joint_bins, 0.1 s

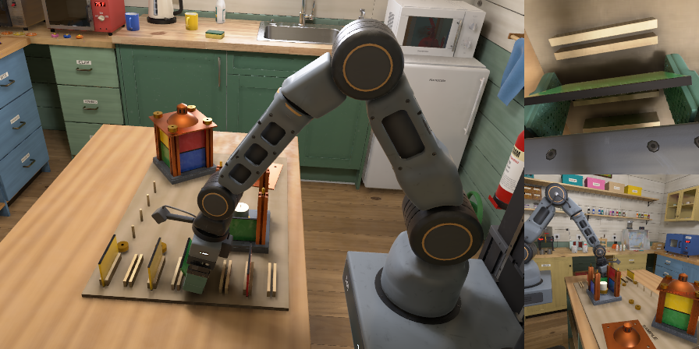R joints 6 26 121 5 18 -11, 486 -41 34, 25 0 -97, 0 -100 0, 88. Torso joints 512. Base. Camera 363 598 649, 1 -86 -52, -100 -4 5

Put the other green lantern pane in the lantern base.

128 127 131 129 125 127 232 128 128 128 128
